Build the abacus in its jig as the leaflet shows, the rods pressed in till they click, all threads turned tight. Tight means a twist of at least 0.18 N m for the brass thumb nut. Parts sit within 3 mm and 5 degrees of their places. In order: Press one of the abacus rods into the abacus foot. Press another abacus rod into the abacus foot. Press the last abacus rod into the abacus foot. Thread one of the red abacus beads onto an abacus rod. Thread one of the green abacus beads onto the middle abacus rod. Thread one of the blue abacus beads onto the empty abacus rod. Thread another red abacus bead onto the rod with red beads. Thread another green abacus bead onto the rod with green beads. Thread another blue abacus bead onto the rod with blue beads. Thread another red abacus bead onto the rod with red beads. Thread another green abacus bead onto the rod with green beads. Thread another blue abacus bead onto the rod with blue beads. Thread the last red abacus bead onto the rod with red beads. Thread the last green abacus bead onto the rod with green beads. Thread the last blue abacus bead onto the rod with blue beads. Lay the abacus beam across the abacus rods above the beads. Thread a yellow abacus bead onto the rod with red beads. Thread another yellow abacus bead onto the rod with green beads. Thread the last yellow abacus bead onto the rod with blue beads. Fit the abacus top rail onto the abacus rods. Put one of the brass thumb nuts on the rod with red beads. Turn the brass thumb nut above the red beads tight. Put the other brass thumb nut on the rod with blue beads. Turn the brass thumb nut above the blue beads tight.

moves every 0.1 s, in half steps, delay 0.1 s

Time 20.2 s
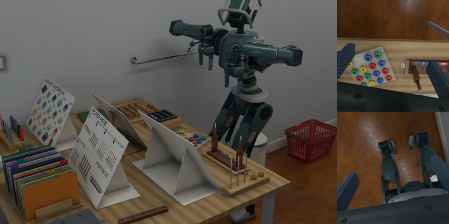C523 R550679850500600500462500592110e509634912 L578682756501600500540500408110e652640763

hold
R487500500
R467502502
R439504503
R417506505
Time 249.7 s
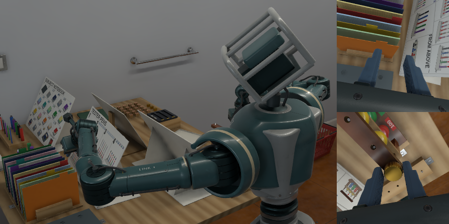C523 R577707674500600500599500514031e645639643 L413680584462571560585500553035e455645479

hold
hold
hold
R500498500500508500500
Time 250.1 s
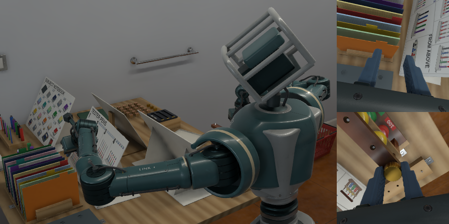C523 R577707674500600500599500514025e645639643 L413680584462571560585500553035e455645479

R500500500502542499500
R500500500502582499500
R500500500500604500500
R500500500500608500500e498494501 Le498500501
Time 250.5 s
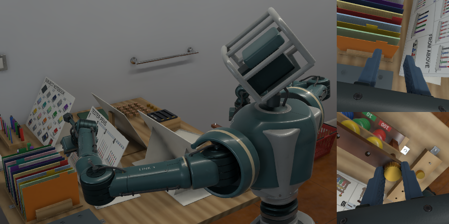C523 R577707674500600500594500466025e645640643 L413680584462571560585500553035e455645479

R500500500500608500500
R500500500500606500500
R500500500500608500500
R500498500499608498500
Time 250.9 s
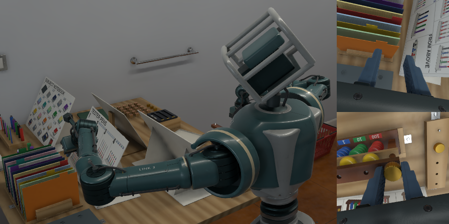C523 R577707674500600500545500411025e645639643 L413680584462571560585500553035e455645479

R500500500499608498500
R500500500500608500500
R500500500502610499500
R500500500502608499500
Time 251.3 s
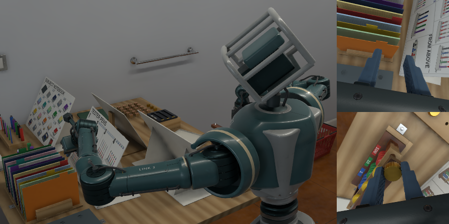C523 R577707674500600500479500402025e645639643 L413680584462571560585500553035e455645479

R499500498500608500500
R499500498500608500500
R499500498500608500500
R499500498499608498500
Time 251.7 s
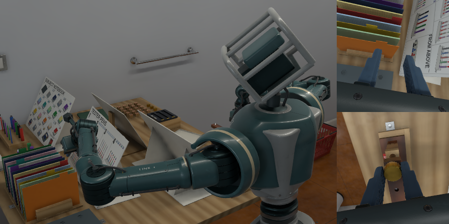C523 R577707674500600500412500452025e645640643 L413680584462571560585500553035e455645479

R500500500500608500500e498494501 Le498500501
R500500500500608500500
R500500500500610500500
R499500498500608500500
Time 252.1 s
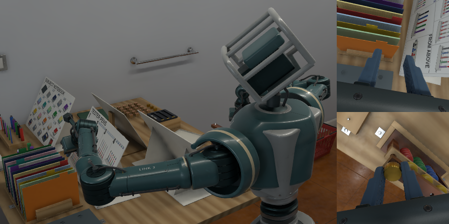C523 R577707674500600500402500518025e645639643 L413680584462571560585500553035e455645479

R499500498500606500500
R500500500500608500500
R500500500499608498500
R500500500499602498506
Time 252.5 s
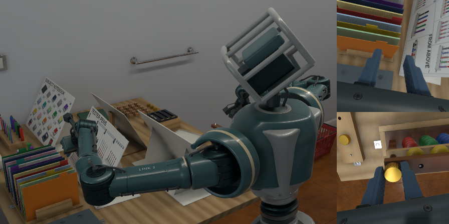C523 R577707674500600500442499581025e645639643 L413680584462571560585500553035e455645479

R500500500500566500500
hold
R500498500500504500500
R500500500500492500500
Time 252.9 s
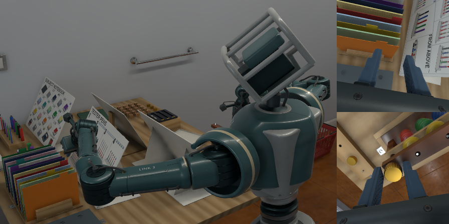C523 R577707674500600500477500597031e645639643 L413680584462571560585500553035e455645479

R500500500500456500500
R500500500500418500500
R500500500500396500500
R500500500500394500500
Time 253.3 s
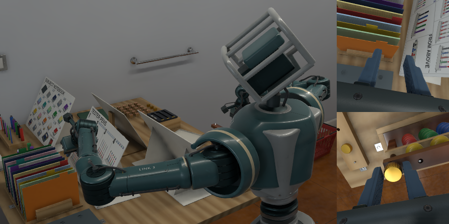C523 R577707674500600500443500582031e645639643 L413680584462571560585500553035e455645479

R500500500500392500500
R500500500500392500500
R500500500498392501500e498494501 Le498500501
R500500500498392501500
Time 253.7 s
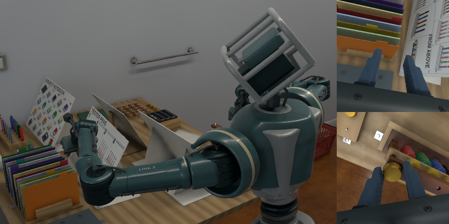C523 R577707674500600500400500508031e645639643 L413680584462571560585500553035e455645479

R499498503501394502500
R502502499500394500500
R502500499500392500500
R500500500500392500500
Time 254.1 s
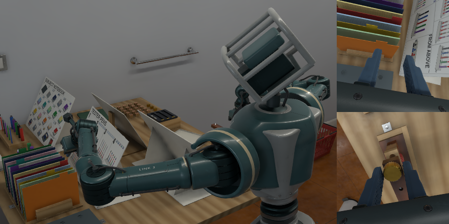C523 R577707674500600500416500445031e645639643 L413680584462571560585500553035e455645479

R500500500500392500500
R500500500500394500500
R500500500500392500500
R500500500498392501500
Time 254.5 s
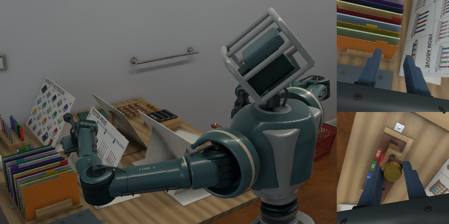C523 R577707674500600500478500402031e645639643 L413680584462571560585500553035e455645479

R500500500498392501500
R498500501499392503500
R500500500501394502500
R500500500500394500500e500492500 Le498500501
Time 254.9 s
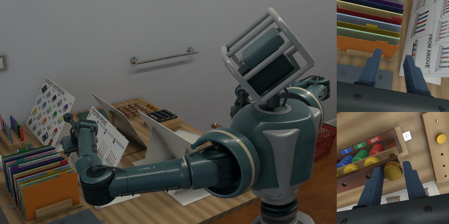C523 R577707674500600500560500420031e645640643 L413680584462571560585500553035e455645479

R500500500500392500500
R498498501500392500500
R502502499500392500500
R500500500500398500500
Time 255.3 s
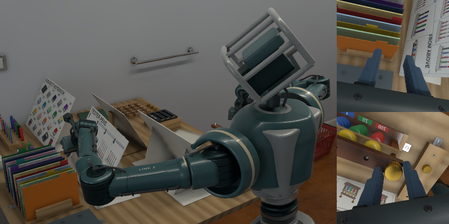C523 R577707674500600500599500485031e645639643 L413680584462571560585500553035e455645479

R500500500500436500500
R500500500500474500500
hold
hold
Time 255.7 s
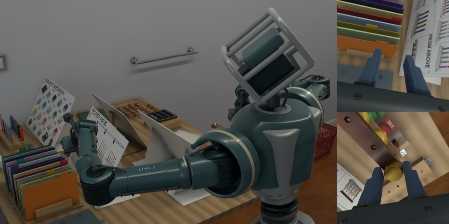C523 R577707674500600500599500514031e645639643 L413680584462571560585500553035e455645479

R500500500500502500492
hold
hold
hold
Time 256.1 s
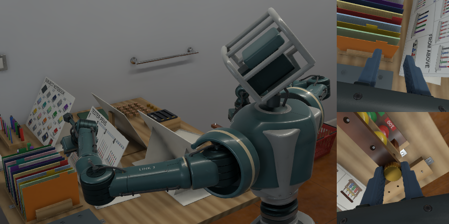C523 R577707674500600500599500513026e645639643 L413680584462571560585500553035e455645479

R500500500500506500500
R500500500500542500497
R500500500500582500500
R500500500500604500500
R500500500500608500500
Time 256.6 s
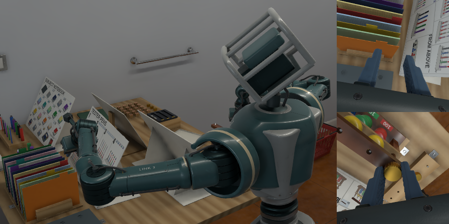C523 R577707674500600500599500485026e645639643 L413680584462571560585500553035e455645479

R500500500499608498500
R500500500499606498500
R500500500500608500500
R500500500500610500500
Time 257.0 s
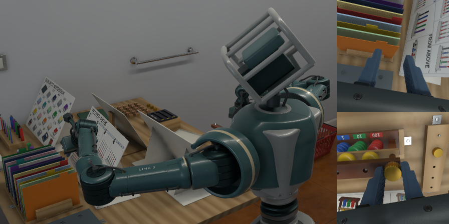C523 R577707674500600500553500415026e645639643 L413680584462571560585500553035e455645479

R500500500500610500500
R500500500500608500500
R500500500502608499500
R500500500501606497500e498494501 Le498500501
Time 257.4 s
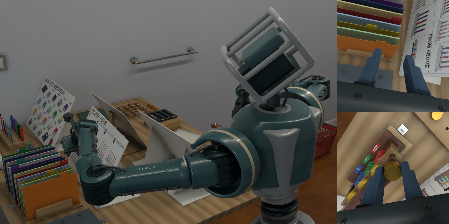C523 R577707674500600500488500401026e645640643 L413680584462571560585500553035e455645479

R499500498500608500500
R499500498500610500500
R499500498500608500500
R500500500500608500500
